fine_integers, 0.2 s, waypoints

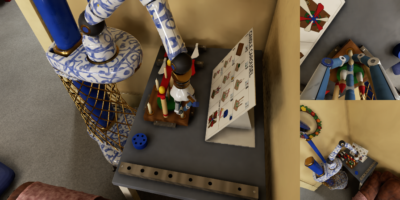R 514 -69 864, -2 -3 -100, -85 -53 3, 9, tips 0 -10 146, 12 7 146, -11 7 146. Base. Camera 839 -630 1694, -43 49 -75, 84 52 -14
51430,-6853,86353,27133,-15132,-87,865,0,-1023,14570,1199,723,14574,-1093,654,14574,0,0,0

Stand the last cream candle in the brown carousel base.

51437,-6848,86120,27226,-14989,-133,985,0,-1106,14554,1299,823,14575,-1193,754,14574,53,-46,1
